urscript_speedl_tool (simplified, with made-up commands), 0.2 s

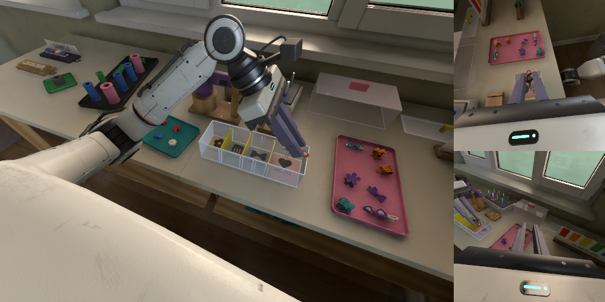R 417 196 164, -7 42 90, 100 0 8, 18. L 154 325 268, 60 76 -24, -37 0 -93, 19. Base. Head 25 52. Camera 425, 0 78 62, 100 0 0

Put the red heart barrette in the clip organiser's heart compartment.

right: speedl(in_tool([0.000, 0.000, 0.000, 0.00, 0.00, 0.00]), a=5)
right: rq_move(219)
left: speedl(in_tool([-0.008, 0.005, -0.004, 0.02, -0.02, 0.00]), a=5)
left: rq_move(236)
set_base([0.000, 0.000, 0.00])
set_head([0.00, 0.00])
